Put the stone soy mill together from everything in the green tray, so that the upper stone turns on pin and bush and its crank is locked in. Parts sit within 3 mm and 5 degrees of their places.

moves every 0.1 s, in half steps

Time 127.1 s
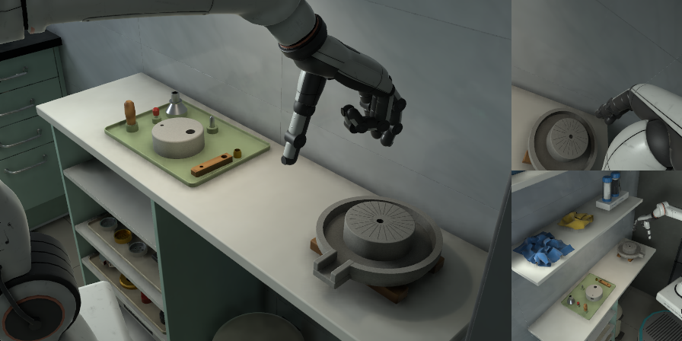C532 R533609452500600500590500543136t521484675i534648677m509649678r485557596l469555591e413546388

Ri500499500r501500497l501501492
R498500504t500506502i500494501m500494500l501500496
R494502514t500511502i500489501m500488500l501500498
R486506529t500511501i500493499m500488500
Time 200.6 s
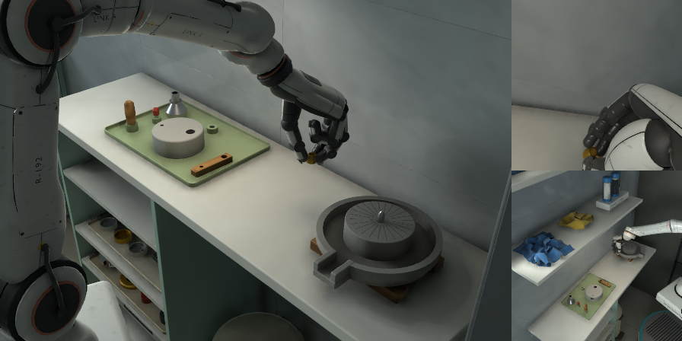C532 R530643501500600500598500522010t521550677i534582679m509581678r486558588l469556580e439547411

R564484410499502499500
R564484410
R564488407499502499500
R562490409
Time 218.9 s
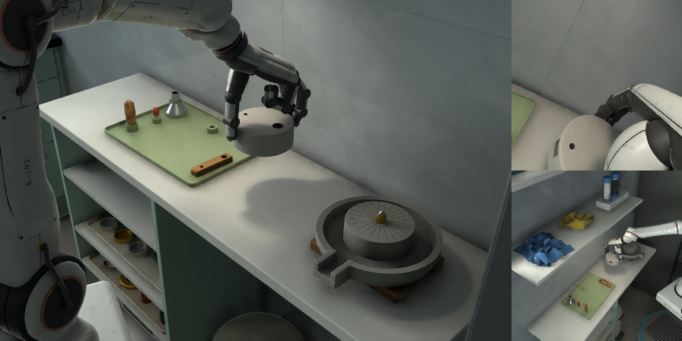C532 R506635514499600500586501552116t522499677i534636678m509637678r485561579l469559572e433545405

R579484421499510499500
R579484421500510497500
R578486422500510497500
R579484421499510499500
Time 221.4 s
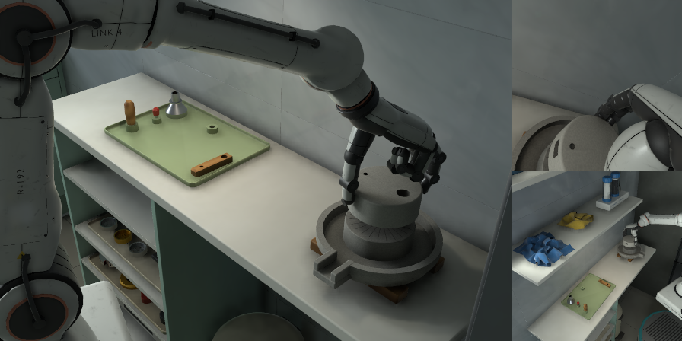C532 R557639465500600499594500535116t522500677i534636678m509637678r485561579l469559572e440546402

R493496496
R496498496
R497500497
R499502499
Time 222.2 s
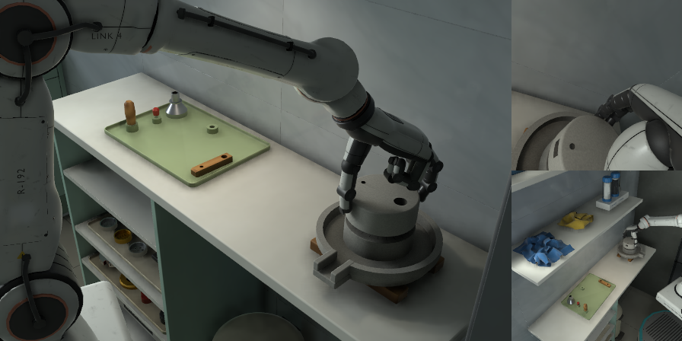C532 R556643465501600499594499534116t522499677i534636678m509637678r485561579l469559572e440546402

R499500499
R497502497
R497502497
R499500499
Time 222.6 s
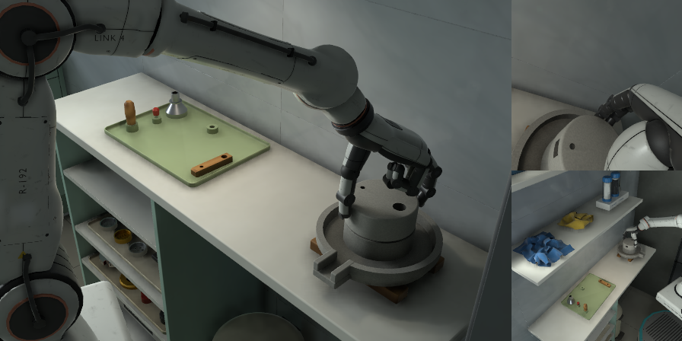C532 R556646465501600499594499534116t522499677i534636678m509637678r485561579l469559572e441546403

R499498499
R499502499
R499490499
hold
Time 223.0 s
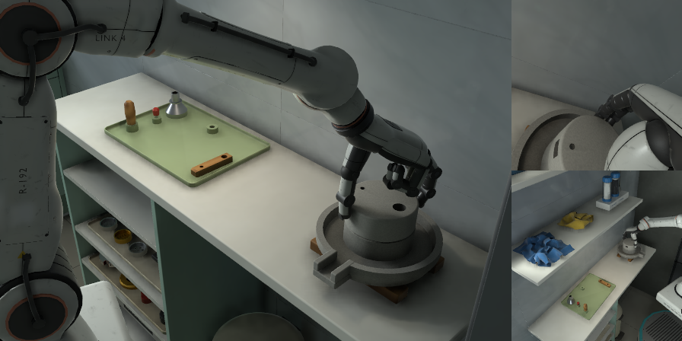C532 R556646465501600499594500534116t522499677i534636678m509637678r485561579l469559572e441546403

hold
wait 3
R499492499
R499504499t501532501i498484502m500484500
Rt500511501i499495501m500495500
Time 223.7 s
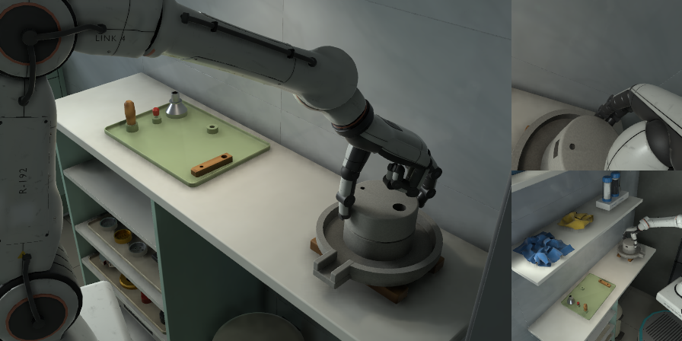C532 R556646465501600499594499534116t522499677i534636678m509637678r485561579l469559572e441546403

Rt500499500i500501500m500501500
Ri500501500m500502500
Rt500499500i500502500m500502500
Rt500499500i500502500m500502500
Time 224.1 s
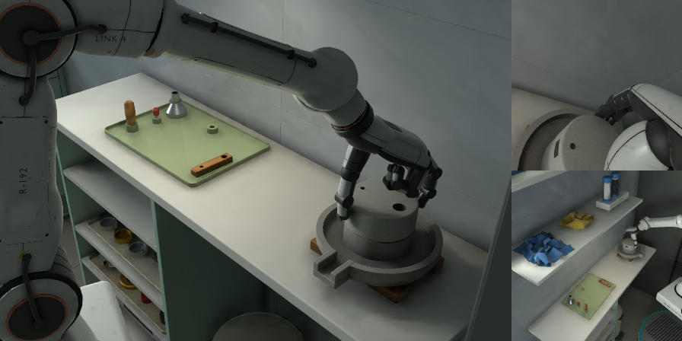C532 R556647465501600499594499534121t522496676i534638678m509639678r485561579l469559572e441546403

Rt500494500i500505500m500505500r500499502l500499502
Rt500490499i500504501m500509500r501496504l500500504
Rt500493500m500507500r500498508l500499505
Ri500503500m500502500r500499506l501497508
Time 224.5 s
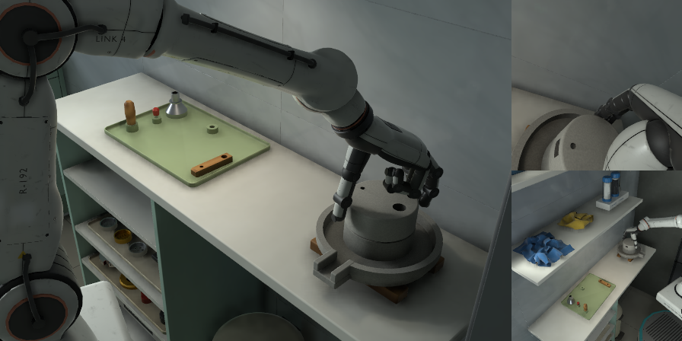C532 R556647465501600499594499534136t521487676i534644678m509647678r486557584l468559576e441546403

Rr500500504l501498505
Rr500500503
Ri499501500r500500503l501500502
Rr500500503l501500502
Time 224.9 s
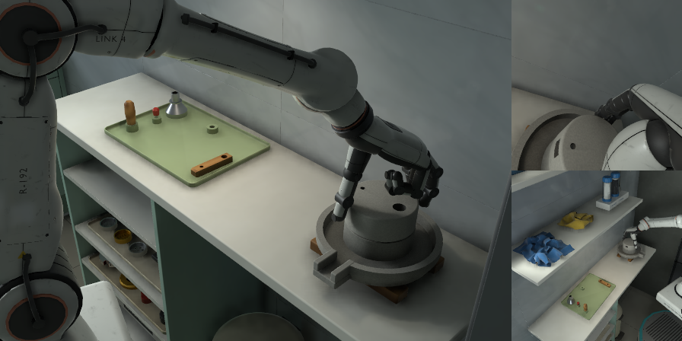C532 R556647465501600499594499534136t521487676i534646678m509646678r486558590l469556582e441546403

Rr500500503l501500502
Rr500500503l500499502
R499494499i500499500
R499486499l501499501
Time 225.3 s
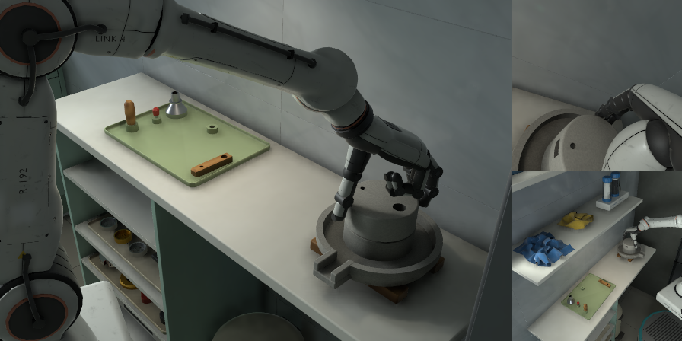C532 R556647465501600499594499534136t521487676i533646678m509646678r486557593l469556584e441546403

R499476499
R493462504l501500500
R484450512500502500500t500504501i500496500m500497500
R468452527500508500500t500510500i500491500m500492500
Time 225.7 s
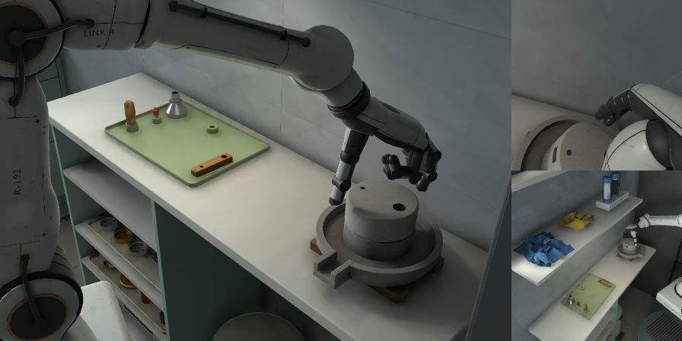C532 R554638467502600500594499533132t522489677i533642678m509645678r486557593l470555585e438545401

R453462541500516500500t500512500i500487500m500488500
R443476550499520501500t500510500i501488500m500488500
R440484553499522501500t500510500i501488500m500488500
R439494555500524500500t500513500i500488500m500488500
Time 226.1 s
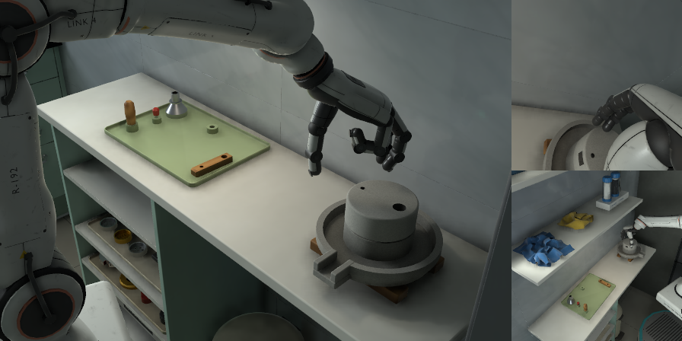C532 R542633478502600499598498517102t522504677i534626678m509629678r486557593l470555585e434545401

R437500556500524500500t500511500i500488500m500488500
R440504556499524501500t500511500i500488500m500488500
R440506556500524503500t500510500i500488500m500488500
R439510555500524503500t500509500i500488500m500488500
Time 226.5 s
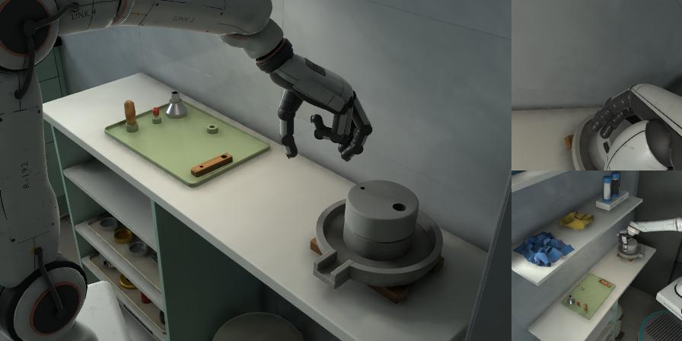C532 R529633491502600499600498498072t522518677i534610678m509613678r486557593l470555585e435545404

R439512555500524503500t500509500i500488500m500488500
R439514557500522503500t500509500i500488500m500488500
R437516556500522503500t500510500i500489500m500488500
R439516555501524501500t500510500i500495500m500495500
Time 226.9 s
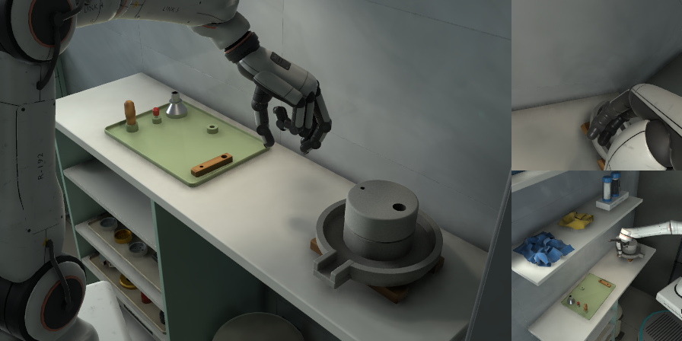C532 R515636503502600499598498480046t522529677i534596678m509598678r486557593l470555585e437547413

R442516552501524501500t500511500i500496500m500495500
R440520553500524503500t500503499i500497499m500497499
R440522553500524503500t501513496i499491498m500490497r500500497l500501497
R440522553500524503500t500503500i500500501m500498500r500500501l500501500
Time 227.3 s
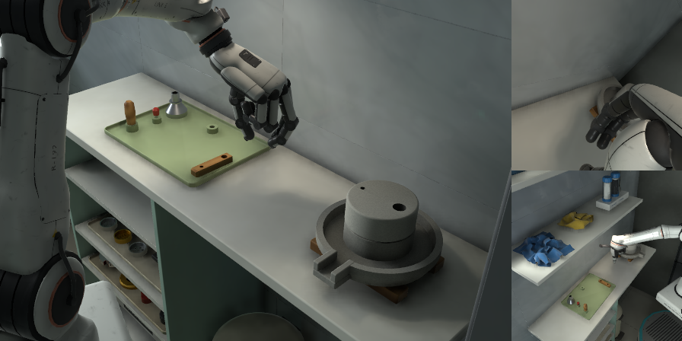C532 R502640515502600499592498462027t522541675i533589677m509591676r486557592l470556583e438550426

R442522552500524503500t500510498i499497499m500497499r500500499l500500499
R442524552500524503500t499494502i500504501m500503502r500500502l500499502
R442526552501524501500t499497501m500502501
R442528552501524501500
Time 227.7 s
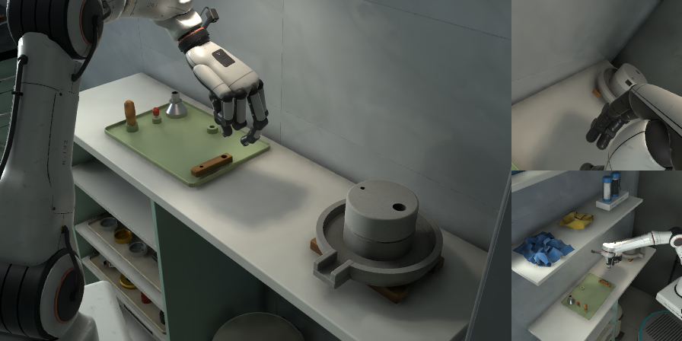C532 R490646527502600499584498445032t521539676i533593678m509593678r486557594l469555585e438557441

R443530550500522503500
R443532550500522503500
R445534549501524501500
R448540546501520501500
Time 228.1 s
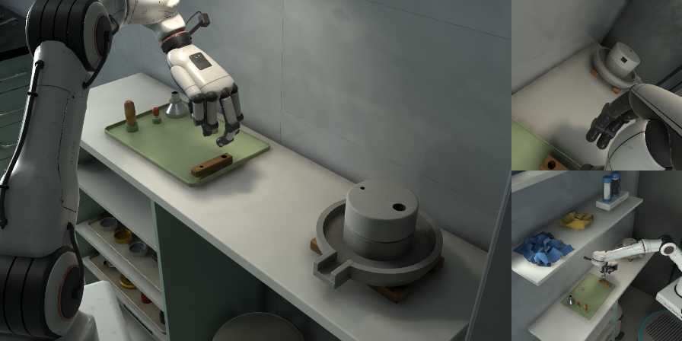C532 R477653538502600499572498431032t521539676i533593678m509593678r486557594l469555585e436568455

R453544544503516503500
R466546531503510503500
R478546518
R490538507
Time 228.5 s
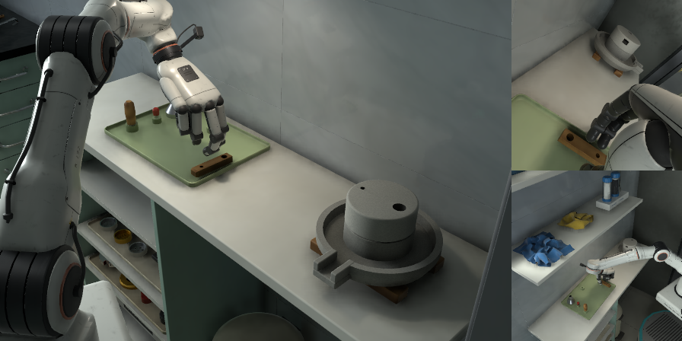C532 R471662544501600499568499426032t521539676i533593678m509593678r486557594l469555585e435578465

R497526500501500501500
hold
R500502497
hold
hold
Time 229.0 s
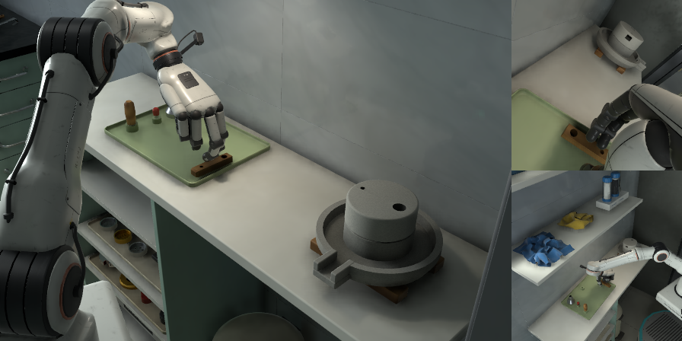C532 R470665545501600500568499426032t521539676i533593678m509593678r486557594l469555585e435579465

R501498499
R501502499
R503506500501500501500
R501506499
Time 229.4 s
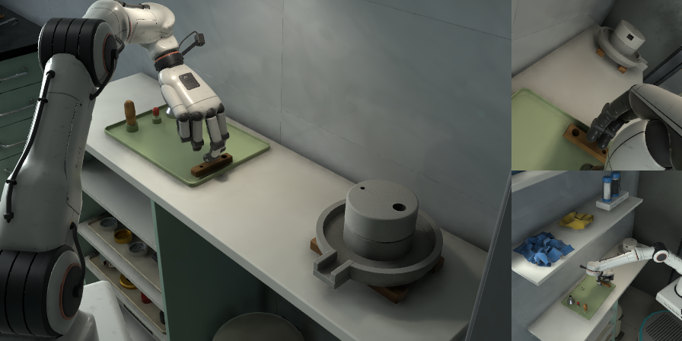C532 R471667545500600500568500426032t521539676i533593678m509593678r486557594l469555585e435579465

R500506497
R499506499
R499506499
R500498497
hold
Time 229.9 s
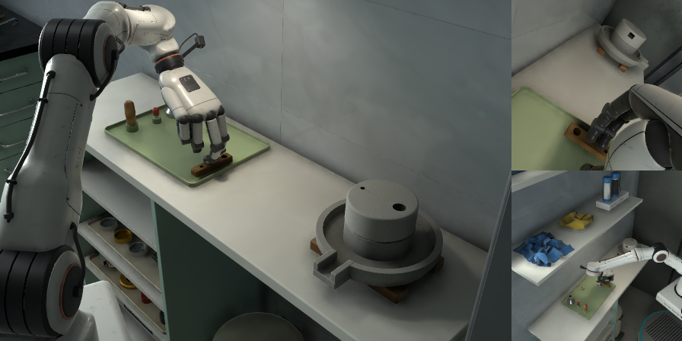C532 R471668545500600500568500426032t521539676i533593678m509593678r486557594l469555585e435579466

Ri501501500
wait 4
R496500501
R490500504i499501500
R484502507i499500500
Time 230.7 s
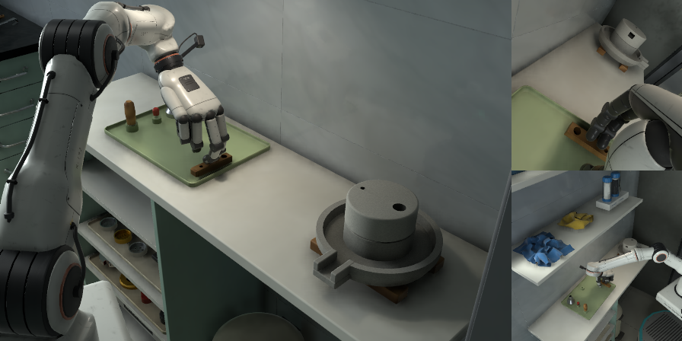C532 R470668546500600500568500426033t521539676i534594678m509593678r486557594l469555585e435580466

R483502508
R480502508
R478502509
R481502509i500499500
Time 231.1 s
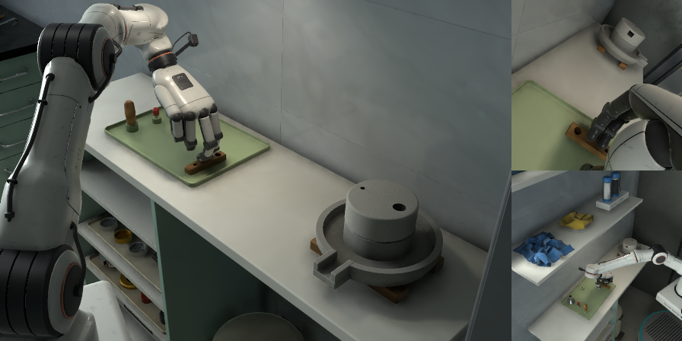C532 R466668548501600500568500426033t521539676i533595678m509593678r486557594l469555585e433582468

R484502507i500498500
R489502505
R493502501
hold
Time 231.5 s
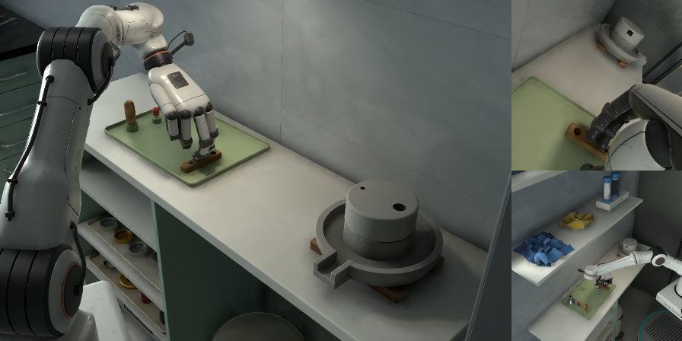C532 R464668549501600500568499426033t521539676i533594678m509593678r486557594l469555585e432583469

hold
hold
hold
R500498497500500500500
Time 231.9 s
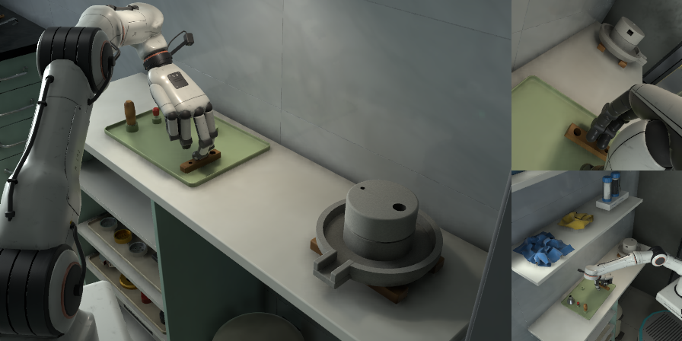C532 R464668550501600500568500426032t521539676i533593678m509593678r486557594l469555585e432583469

R500492497m500501500
R500484497501500501500
R503476497i500501500
R509476495
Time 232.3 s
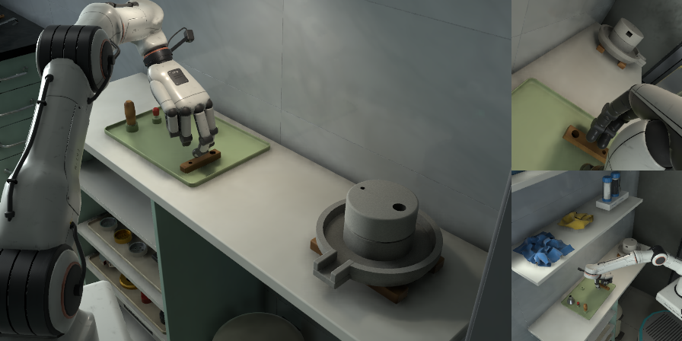C532 R464666549500600500568500426033t521539676i533593678m509594678r486557594l469555585e432582468

R522484491
R534494487
R534506487
R524514491
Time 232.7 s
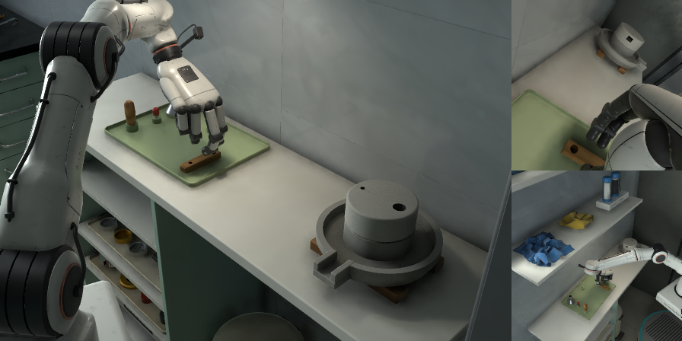C532 R470663548500600500568500426033t521539676i533594678m509594678r486557594l469555585e435581467

R510518496
R503516497
hold
R500502497
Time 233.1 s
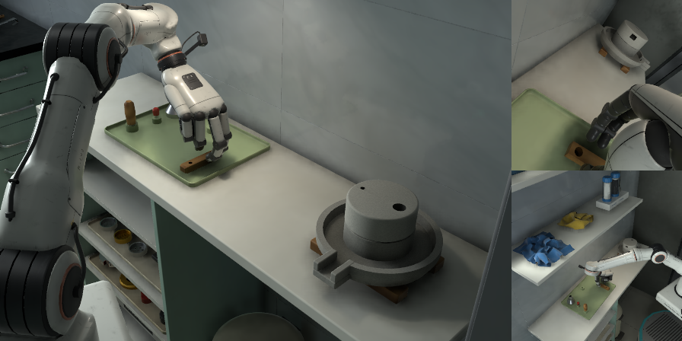C532 R472667547500600500568500426033t521539676i533594678m509594678r486557594l469555585e436581467

R500498497500500500500
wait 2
R499500499500498500500
R497502497500496500500
R497504497500494500500
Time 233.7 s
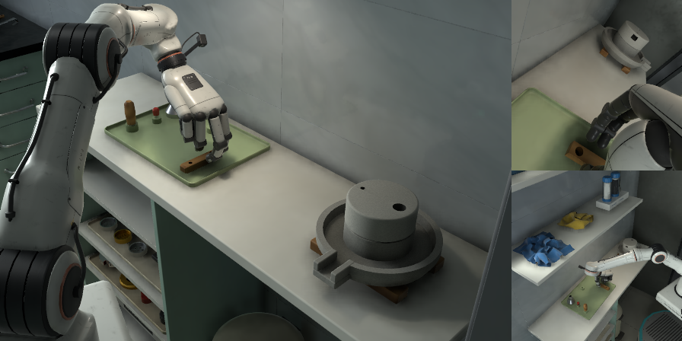C532 R472668547500600500569500427033t521539676i533594678m509594678r486557594l469555585e435581467

R499504499500494500500
R499506499
R499508499
R499510499
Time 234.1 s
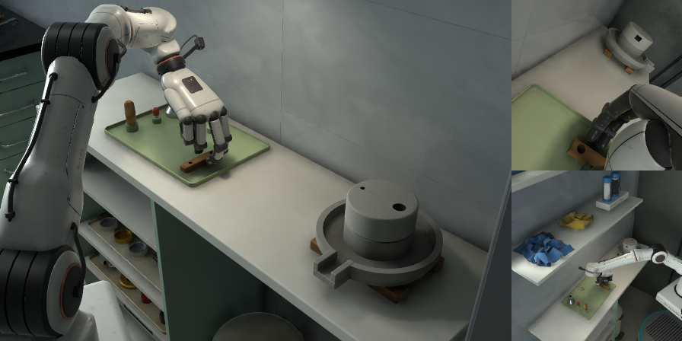C532 R472670547500600500571500429033t521539676i533594678m509594678r486557594l469555585e435581467

R500510497
R499508496
R500506497
R500498497
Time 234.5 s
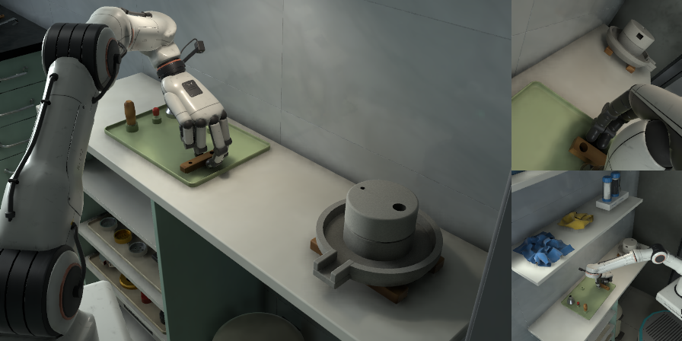C532 R472672547500600500571500429033t521539676i533594678m509594678r486557594l469555585e435582467

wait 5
Rt501500500
hold
Rt501502500i500498500m500497500
R499500499t500504500i500495500m500495500
Rt500504500m500495500
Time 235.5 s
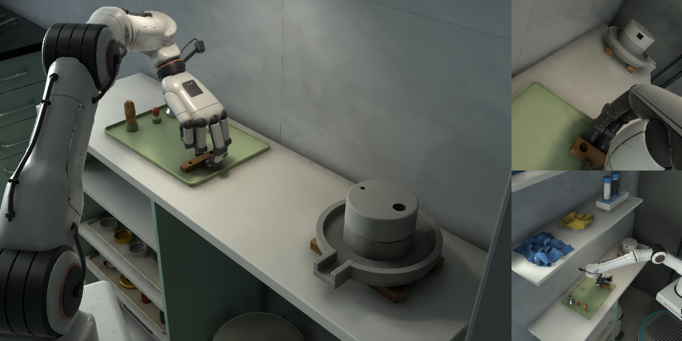C532 R471671548500600500571500429028t522541677i533590678m509591678r486557594l469555585e435582467

Rt500504500i500495500m500495500
Rt500504500i500495500m500495500
Rt500504500i500495500m500495500
Rt500504500i500495500m500495500
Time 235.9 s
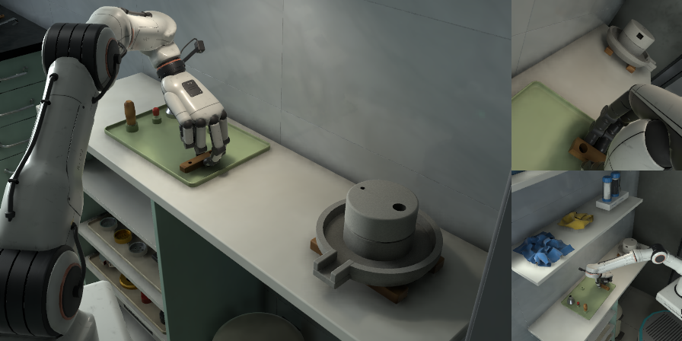C532 R471671548500600500571500429020t522544677i534585678m509585678r486557594l469555585e435582467

Rt500501500i500499500m500499500
Rt501510497i499496498m500496498r500500498l501501498
Rt502520494i499492497m499492496r500500496l501501496
R500498497t502526492i498489496m499489495r500500496
R500490497t502524492r500500496l501501496
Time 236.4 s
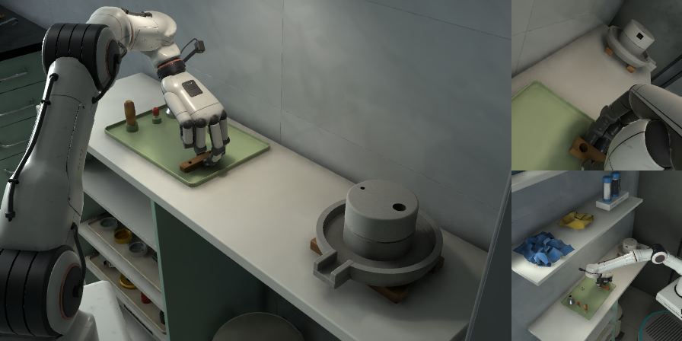C532 R471671547500600500571500429016t522546676i534584678m509584678r486557590l470556581e435582467

R500478497t502524492i498487496m499488495r500500496l501501496
R500458497r500500496
R503446494500496500500r500501496l500501497
R512442486498488504500r500501496l500501497
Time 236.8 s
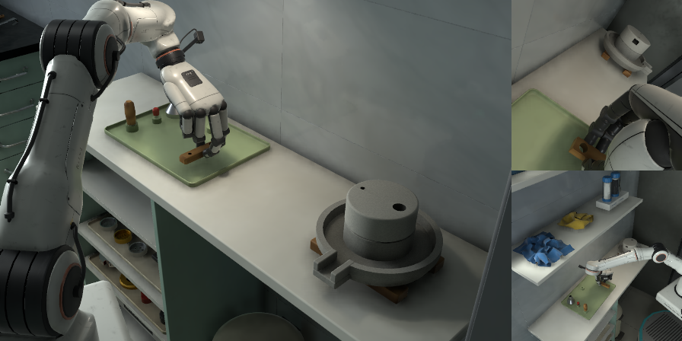C532 R472664547500600500571500430016t522547676i534584678m509584678r486557586l470557577e435579466

R522444480497482508500
R531452471498476513500r500501496l500501497
R537460466498470513500
R539468463500468511500
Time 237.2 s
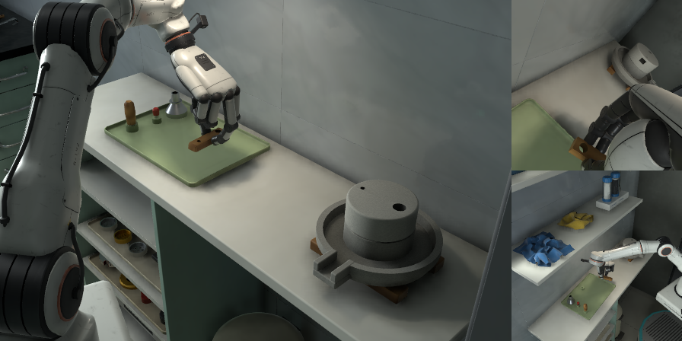C532 R477655543493600498581505441016t522547676i534584678m509584678r486558582l469559574e438570457

R542474460501468513500r499502498l500501499
R544478459502468511500
R545480458504466510500
R544482456504466507500
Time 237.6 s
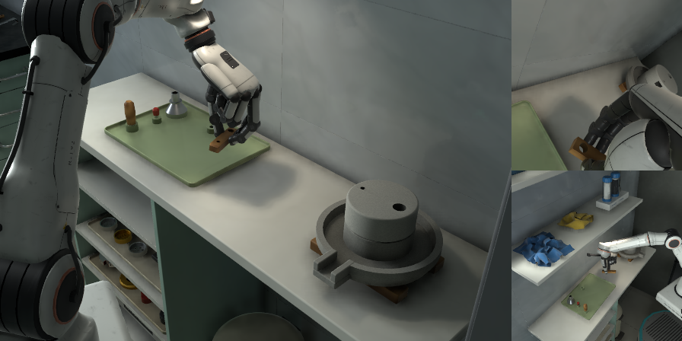C532 R487650533483598495593514467016t522547676i534584678m509584678r486560580l469560573e440560444

R544484456504466507500
R542486458505466506500
R544488456507466504500
R544488456508466503500
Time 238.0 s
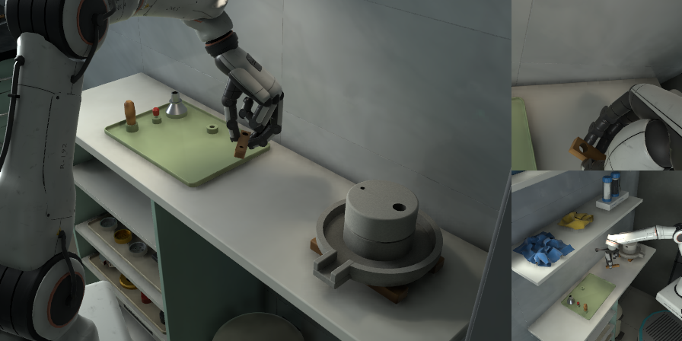C532 R495647525479598494597520490016t522547676i534584678m509584678r486560579l469560572e442553431

R545490455508466500500
R544492453508466500500
R543492455510466499500
R543492455510466496500
